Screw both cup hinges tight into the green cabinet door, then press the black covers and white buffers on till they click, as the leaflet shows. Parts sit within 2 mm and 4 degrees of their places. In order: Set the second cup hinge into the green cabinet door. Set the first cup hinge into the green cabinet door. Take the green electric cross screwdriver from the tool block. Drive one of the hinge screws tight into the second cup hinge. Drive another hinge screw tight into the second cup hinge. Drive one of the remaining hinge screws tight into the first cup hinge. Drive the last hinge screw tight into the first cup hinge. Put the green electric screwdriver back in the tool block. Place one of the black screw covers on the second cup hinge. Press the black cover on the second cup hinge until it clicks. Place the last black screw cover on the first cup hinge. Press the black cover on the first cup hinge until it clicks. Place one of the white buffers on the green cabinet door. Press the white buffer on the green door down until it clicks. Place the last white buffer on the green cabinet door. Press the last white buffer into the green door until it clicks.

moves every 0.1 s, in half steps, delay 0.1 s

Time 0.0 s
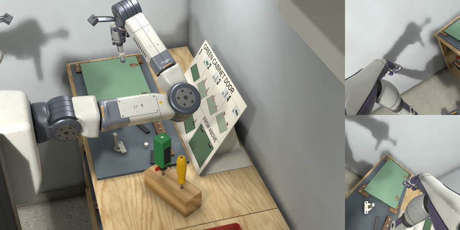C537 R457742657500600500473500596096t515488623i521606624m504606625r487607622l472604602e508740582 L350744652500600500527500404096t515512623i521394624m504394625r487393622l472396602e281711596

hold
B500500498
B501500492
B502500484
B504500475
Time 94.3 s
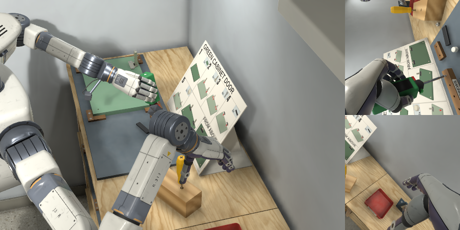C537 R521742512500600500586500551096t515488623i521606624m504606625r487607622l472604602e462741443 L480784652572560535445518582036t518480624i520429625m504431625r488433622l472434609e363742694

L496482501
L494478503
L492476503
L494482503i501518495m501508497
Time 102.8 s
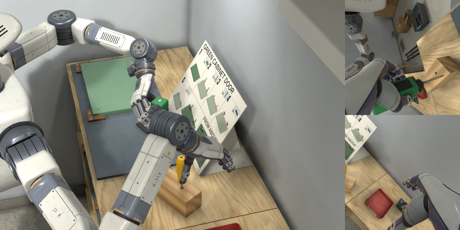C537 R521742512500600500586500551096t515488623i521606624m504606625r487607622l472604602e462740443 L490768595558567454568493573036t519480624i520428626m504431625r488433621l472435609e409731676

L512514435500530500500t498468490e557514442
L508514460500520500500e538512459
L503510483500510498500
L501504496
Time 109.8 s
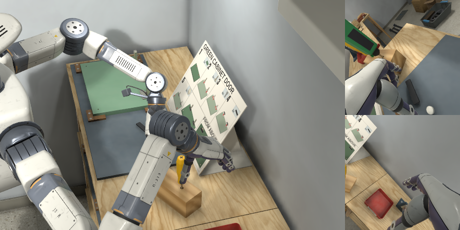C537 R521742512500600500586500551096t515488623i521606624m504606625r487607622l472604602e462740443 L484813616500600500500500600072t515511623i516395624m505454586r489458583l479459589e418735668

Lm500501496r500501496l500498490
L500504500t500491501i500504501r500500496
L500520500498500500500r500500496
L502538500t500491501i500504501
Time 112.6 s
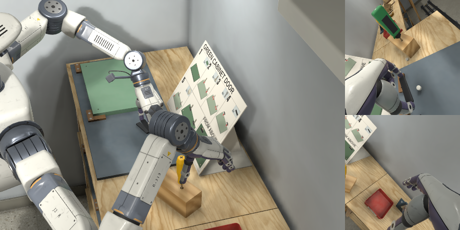C537 R521741512500600500586500551096t515488623i521606624m504606625r487607622l472604602e462741443 L479801637501600498447502585042t515494624i515417625m506456564r490459557l479460552e397723684

L470484612500422500500m500499499r499499499l500499499e413464526
L467486611500422500500e418474521
L467490611500424502500e428480516
L468490613500422502500e433486513
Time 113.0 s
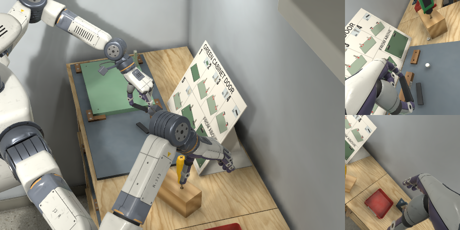C537 R521742512500600500586500551096t515488623i521606624m504606625r487607622l472604602e462741443 L472798661502600499409502542043t515494624i515417625m506455563r490458556l478458551e376715690

L471494610500422502500e439502512
L472494612502422500500e437524514
L472496614502422500500e442546516
L470496616502420500500e449544512
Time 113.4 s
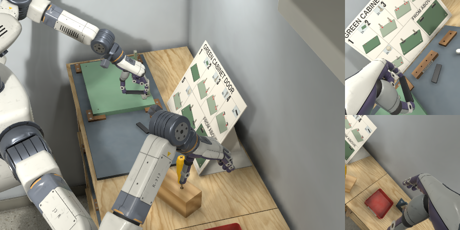C537 R521742512500600500586500551096t515488623i521606624m504606625r487607622l472604602e462741443 L467796679502600499400502499043t515494624i515417625m506455563r490458556l478458551e367716692

L470498616502420502500
L472498614500420502500
L474500614500422502500
L472502614502422500500
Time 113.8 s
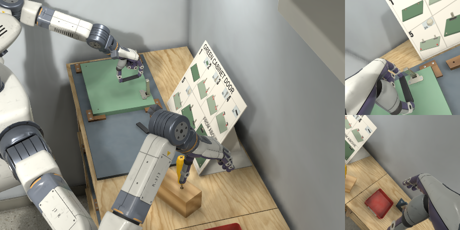C537 R521741512500600500586500551096t515488623i521606624m504606625r487607622l472604602e462741443 L461796701501600501414502449043t515494624i515417625m506455563r490458556l478458551e360722694

L472504616502422502500e522500498
L472506616502420502500e540500498
L474508616500420502500e552502496
L476512613500420502500e564510494
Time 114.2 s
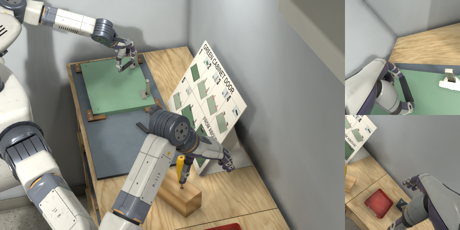C537 R521741512500600500586500551096t515488623i521606624m504606625r487607622l472604602e462741443 L456796724501600501450502413043t515494624i515417625m506455563r490458556l478458551e364723694

L480516613500422502500e573514488
L485522606500426502500
L491528593500432502500
L503540568500448502500
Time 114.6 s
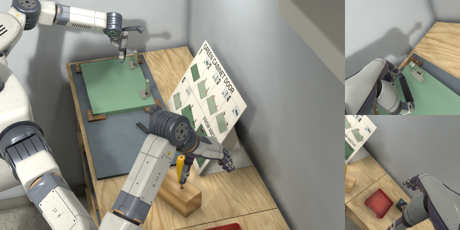C537 R521741512500600500586500551096t515488623i521606624m504606625r487607622l472604602e462741443 L451799748500600501505501400043t515494624i515417625m506455563r490458556l478458551e381728691

L517554542500466502500
L527560518502482500500
L527556506
L519538503
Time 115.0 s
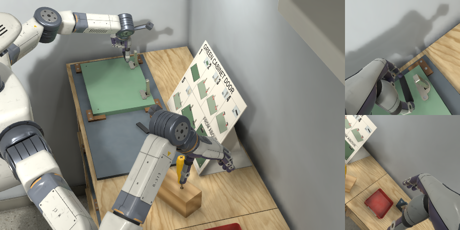C537 R521742512500600500586500551096t515488623i521606624m504606625r487607622l472604602e462741443 L453808756499600501526501403043t515494624i515417625m506455563r490458556l478458551e393736686

L508520501
hold
hold
hold
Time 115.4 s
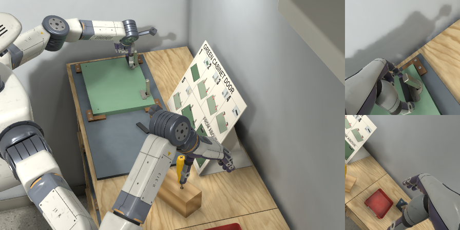C537 R521742512500600500586500551096t515488623i521606624m504606625r487607622l472604602e463741443 L456813756499600502527502404043t515494624i515417625m506455563r490458556l478458551e398741683

L506502501
L511506504
L512512502
L509516503
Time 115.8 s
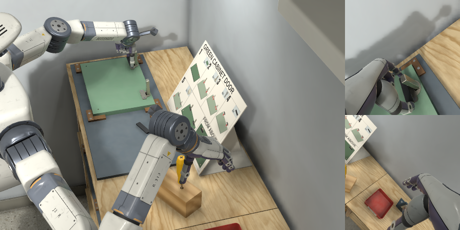C537 R521742512500600500586500551096t515488623i521606624m504606625r487607622l472604602e463741443 L457813756500600502526502404043t515494624i515417625m506455563r490458556l478458551e400742682

L504516501
L500514502
L500508500
hold
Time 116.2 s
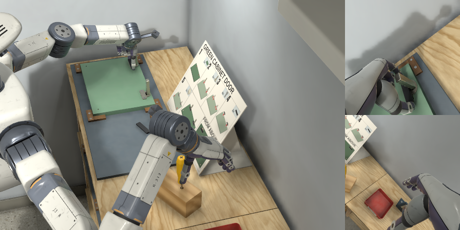C537 R521742512500600500586500551096t515488623i521606624m504606625r487607622l472604602e462741443 L458816756499600502526502404043t515494624i515417625m506455563r490458556l478458551e403745680

hold
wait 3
L500500502
hold
hold
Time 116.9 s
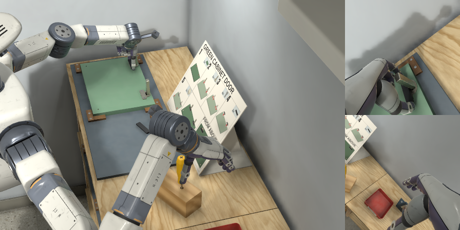C537 R521742512500600500586500551096t515488623i521606624m504606625r487607622l472604602e462741443 L458816756499600502526502404043t515494624i515417625m506455563r490458556l478458551e403745680

hold
Lt501490500i501509500
Lt500499500i500500501
Lt500502500i500498500
Lt500504500i500496500
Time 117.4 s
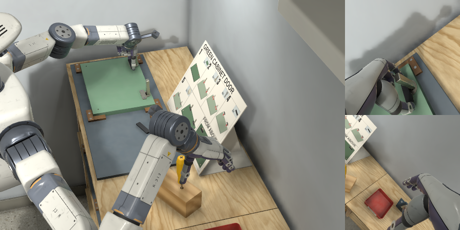C537 R521742512500600500586500551096t515488623i521606624m504606625r487607622l472604602e463741443 L458816757499600502526502404045t515496624i515416626m506455563r490458556l478458551e403746679

Lt500505500i500492499m500501503r500501502l500501501
Li500493500m500501506r501503503l500500503
Lt500500501i500496500r500501506l500501503
Lt500498500m500500506l501502506
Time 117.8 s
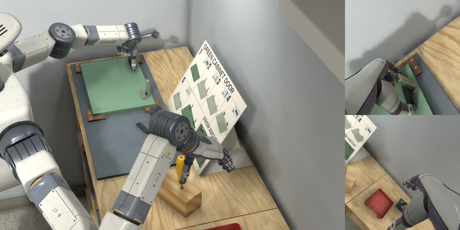C537 R521742512500600500586500551096t515488623i521606624m504606625r487607622l472604602e463741443 L458816757499600502527502404053t515500624i514409625m506456565r490459558l478459552e403746679

L500498498t500497500m500500506r500500504
L497492496r500500502l500500503
L498486498r500500502l500500502
L500480498m500500501r500500502
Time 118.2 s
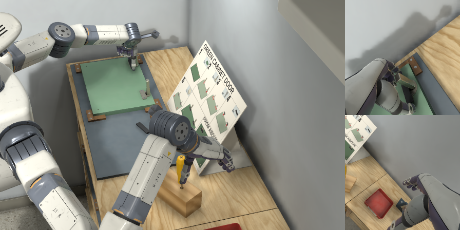C537 R521742512500600500586500551096t515488623i521606624m504606625r487607622l472604602e463741443 L457816756499600502527502404051t515498624i514408626m506456573r490460563l478460558e401744681

L500484500r500500502
L500490500r500500502
Ll501500501
hold
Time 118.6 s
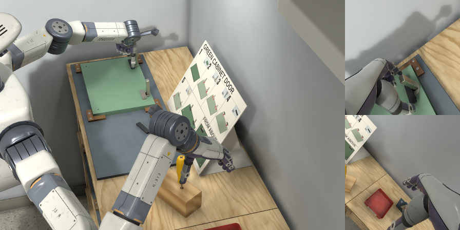C537 R521742512500600500586500551096t515488623i521606624m504606625r487607622l472604602e462741443 L457813756499600502526502404051t515498624i514408626m506456574r490460565l478460559e401743681

hold
Lt500488500i500511500
hold
Lt500489500i500511500
Lt500496500i500506500
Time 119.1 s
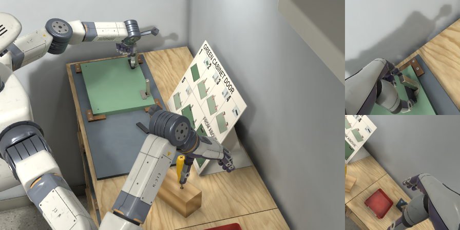C537 R521742512500600500586500551096t515488623i521606624m504606625r487607622l472604602e462741443 L458813756499600502527502404034t515487624i514419626m506456574r490460566l479461560e401743681

Lt500497500i501505500r500500499l500500499
Li500505500r500500499l500501500
Lt500497500i500504500r500500499
Lt500496500r500500501
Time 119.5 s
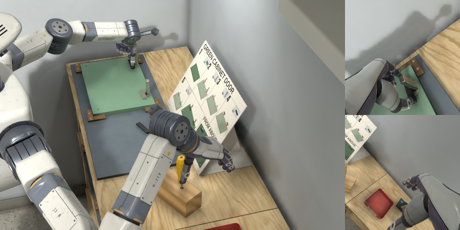C537 R521742512500600500586500551096t515488623i521606624m504606625r487607622l472604602e462741443 L458813756499600502527502404029t515484624i515424626m506456574r490460566l479461559e401743681

Lt501494499i501507499r500500499l500500499
Lt500498500i500501500r500500501l500499500
Li500499500
L500502500r500500501
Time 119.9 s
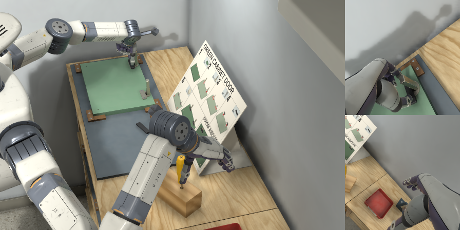C537 R521742512500600500586500551096t515488623i521606624m504606625r487607622l472604602e462741443 L458813756499600502527502404023t515480624i515428625m506456574r490460566l479461559e401743681

hold
hold
hold
L500502500
L500506500
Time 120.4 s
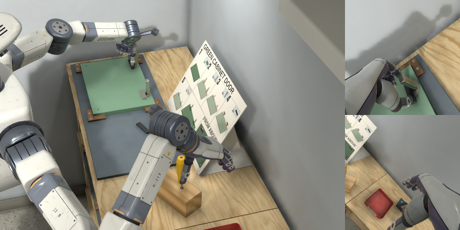C537 R521742512500600500586500551096t515488623i521606624m504606625r487607622l472604602e462741443 L458813756499600502527502404025t515481624i515426625m506456574r490460566l479460560e401743681

L500512500
L500518500
L500522498
L500532498
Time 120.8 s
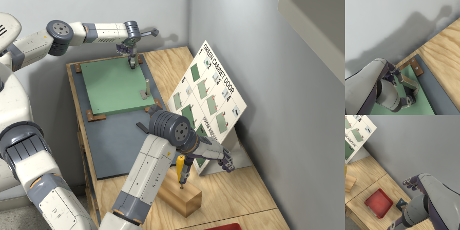C537 R521741512500600500586500551096t515488623i521606624m504606625r487607622l472604602e463741443 L458814756500600502527502404025t515481624i515426625m506456574r490460566l479460560e402744681

L500542500
L500548500i500501500
L500554500t501500500
L498556500
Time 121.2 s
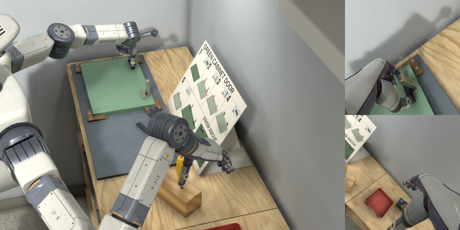C537 R520741510500600501586499551096t515488623i521606624m504606625r487607622l472604602e463741443 L458815756501600503527502404025t514481624i515426625m506456574r490460566l479460560e404746679

hold
Lt502496501i501505500r500500499
Lt501489499i501511498m500500498r500500497l500500498
Lt502483498i502517497m500500497l501500497
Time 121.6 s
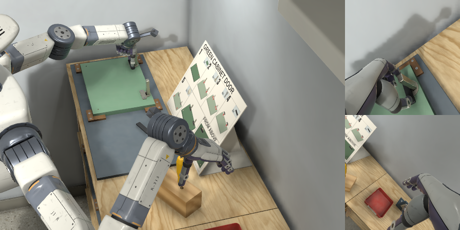C537 R520742510500600501586499551096t515488623i521606624m504606625r487607622l472604602e463741443 L458815756502600503527502404026t514482624i515426625m506456574r490460566l479460560e404746679

L500552500i502516497l501500498
L500526500t502493501i501505501m500500499
L495496505t502515503i499480504m500500502r500500501l500500502
L495468509t502528502i499464503r500500502e477458522
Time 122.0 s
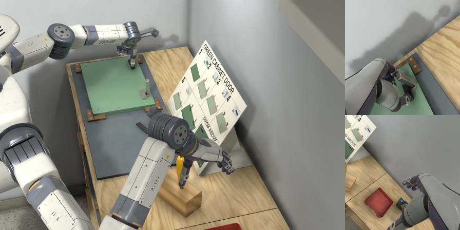C537 R521742511500600500586500551096t515488623i521606624m504606625r487607622l472604602e462741443 L458814755500600501526501404018t514477624i516434625m506456571r490460564l479460558e402745681

L497444505503502504500t501529500i499463499m500500502e479450520
L501414492502512502500t500521498m500500502e464432526
L501406480500526500500t500509498i500492498r500500501e439426534
L507418458500546500500t500503499i500499500e413422538
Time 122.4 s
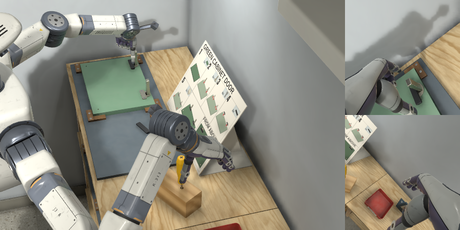C537 R521742512500600500586500551096t515488623i521606624m504606625r487607622l472604602e462741443 L458803755499600502522502402065t515507624i515398625m506456574r490460565l479460559e398737684

L509442434498562500500
L512466413498572500500
L515478402498574500500
L517488396498574500500i500501500
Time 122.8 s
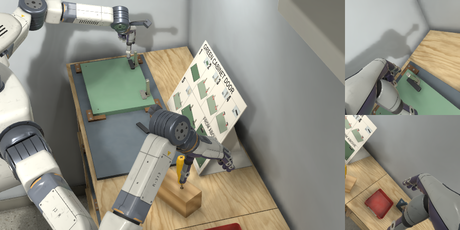C537 R521741512500600500586500551096t515488623i521606624m504606625r487607622l472604602e463741443 L460793743500600502482502402066t515508624i515398625m506456574r490460566l479460559e380724691

L520494397498574500500e441488510
L518500400498574498500e453494508
L518506400498574498500e458496505
L516510400498572500500
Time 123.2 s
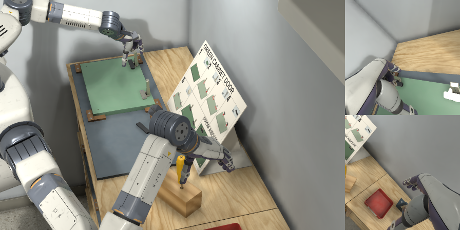C537 R521742512500600500586500551096t515488623i521606624m504606625r487607622l472604602e463741443 L463791723500600502438501422065t515508624i515399625m506456574r490460566l479460559e368722693

L518512398498574500500
L518514400498572500500
L518518400498574500500
L518520402498574500500e510510500
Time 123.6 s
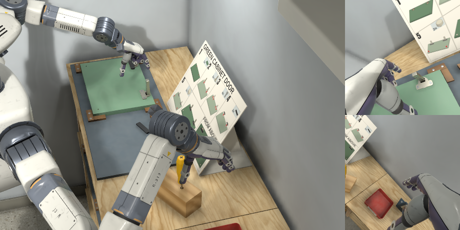C537 R521742512500600500586500551096t515488623i521606624m504606625r487607622l472604602e462741443 L466793703500600501408501460065t515508624i515399625m506456574r490460566l479460559e364723694

L518520400498574500500e516508499
L518524402498574500500e522512498
L518526400498574500500
L519530404498574500500
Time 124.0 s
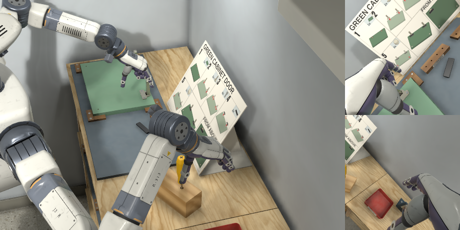C537 R521742512500600500586500551096t515488623i521606624m504606625r487607622l472604602e462741443 L470798682500600501401500514065t515508624i515399625m506456574r490460566l479460559e368726694

L517532404498574500500
L517538408498572500500
L516540412498568500500
L514542425500562500500e556538485
